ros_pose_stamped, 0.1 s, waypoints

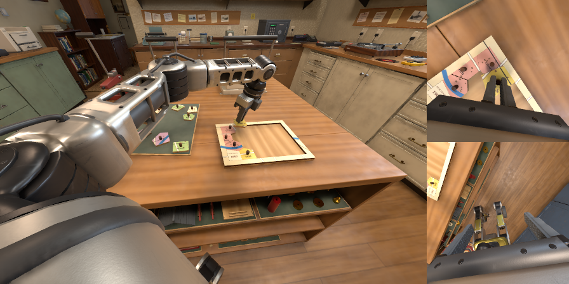R 306 -153 331, 0 0 -100, 0 -100 0, 110. L 583 285 76, 1 26 -97, 100 -5 0, 10. Base. Head 38 41. Camera 106 52 396, 59 47 -66, 62 -78 0
right_pose: {position: {x: 0.3057, y: -0.1531, z: 0.3311}, orientation: {x: 1.000, y: 0.000, z: 0.000, w: 0.000}}
right_gripper: {position: 0.1100}
left_pose: {position: {x: 0.5825, y: 0.2845, z: 0.0759}, orientation: {x: -0.719, y: -0.683, z: -0.093, w: 0.090}}
left_gripper: {position: 0.0104}
base: {forward: 0.0000, left: 0.0000, turn_left: 0.000}
head: {pan: 0.669, tilt: 0.717}

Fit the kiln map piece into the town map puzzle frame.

right_pose: {position: {x: 0.3055, y: -0.1529, z: 0.3312}, orientation: {x: 1.000, y: 0.000, z: 0.000, w: 0.000}}
left_pose: {position: {x: 0.5915, y: 0.2764, z: 0.0699}, orientation: {x: -0.720, y: -0.682, z: -0.094, w: 0.088}}
left_gripper: {position: 0.0002}
